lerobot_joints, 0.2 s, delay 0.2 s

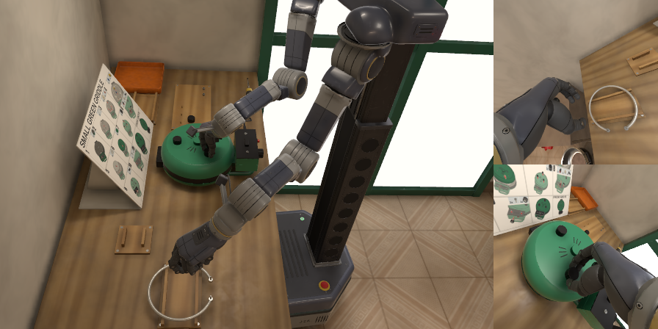R joints -63 35 25 59 -47 -107 112, 413 27 125, 0 0 -100, 26 -97 0, 22, tips 15 26 125, 24 63 126, 6 63 125, -10 40 66, -22 39 60. L joints 32 33 17 77 14 -80 -39, 501 503 208, 0 0 -100, -99 -16 0, 42, tips 15 -18 124, 23 -75 126, 6 -75 125, -10 -40 66, -21 -39 60. Torso joints 746. Base. Camera 548 1085 1092, -18 -70 -69, -98 17 8
{"right_j1.pos": -63.2, "right_j2.pos": 34.7, "right_j3.pos": 24.7, "right_j4.pos": 58.7, "right_j5.pos": -47.5, "right_j6.pos": -106.7, "right_j7.pos": 112.0, "right_grip.pos": 23, "right_thumb_x.pos": 15.2, "right_thumb_y.pos": 25.7, "right_thumb_z.pos": 124.6, "right_index_x.pos": 23.9, "right_index_y.pos": 62.7, "right_index_z.pos": 125.8, "right_middle_x.pos": 6.2, "right_middle_y.pos": 63.0, "right_middle_z.pos": 125.1, "right_ring_x.pos": -10.1, "right_ring_y.pos": 40.0, "right_ring_z.pos": 65.8, "right_little_x.pos": -21.7, "right_little_y.pos": 39.2, "right_little_z.pos": 59.7, "left_j1.pos": 32.2, "left_j2.pos": 32.9, "left_j3.pos": 17.5, "left_j4.pos": 76.9, "left_j5.pos": 13.9, "left_j6.pos": -79.6, "left_j7.pos": -39.3, "left_grip.pos": 43, "left_thumb_x.pos": 14.5, "left_thumb_y.pos": -18.4, "left_thumb_z.pos": 124.5, "left_index_x.pos": 23.3, "left_index_y.pos": -75.4, "left_index_z.pos": 125.7, "left_middle_x.pos": 5.8, "left_middle_y.pos": -74.7, "left_middle_z.pos": 125.1, "left_ring_x.pos": -9.7, "left_ring_y.pos": -40.0, "left_ring_z.pos": 66.2, "left_little_x.pos": -21.5, "left_little_y.pos": -39.4, "left_little_z.pos": 59.6, "t1.pos": 746.0, "forward.pos": 0.0, "left.pos": 0.0, "turn_left.pos": 0.0}

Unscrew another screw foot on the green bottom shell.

{"right_j1.pos": -64.6, "right_j2.pos": 25.3, "right_j3.pos": 19.4, "right_j4.pos": 71.0, "right_j5.pos": -45.4, "right_j6.pos": -99.0, "right_j7.pos": 93.8, "right_grip.pos": 6, "right_thumb_x.pos": 15.8, "right_thumb_y.pos": 39.8, "right_thumb_z.pos": 121.1, "right_index_x.pos": 22.8, "right_index_y.pos": 56.5, "right_index_z.pos": 123.7, "right_middle_x.pos": 6.3, "right_middle_y.pos": 58.2, "right_middle_z.pos": 123.4, "right_ring_x.pos": -10.0, "right_ring_y.pos": 40.2, "right_ring_z.pos": 60.7, "right_little_x.pos": -20.3, "right_little_y.pos": 39.2, "right_little_z.pos": 55.4, "left_j1.pos": 32.1, "left_j2.pos": 32.8, "left_j3.pos": 17.5, "left_j4.pos": 77.0, "left_j5.pos": 13.9, "left_j6.pos": -79.6, "left_j7.pos": -39.3, "left_grip.pos": 44, "left_thumb_x.pos": 14.7, "left_thumb_y.pos": -18.2, "left_thumb_z.pos": 124.5, "left_index_x.pos": 23.3, "left_index_y.pos": -75.6, "left_index_z.pos": 125.7, "left_middle_x.pos": 5.8, "left_middle_y.pos": -74.9, "left_middle_z.pos": 125.1, "left_ring_x.pos": -9.7, "left_ring_y.pos": -40.2, "left_ring_z.pos": 66.5, "left_little_x.pos": -21.0, "left_little_y.pos": -39.1, "left_little_z.pos": 58.9, "t1.pos": 746.1, "forward.pos": 0.1, "left.pos": 0.0, "turn_left.pos": 0.0}
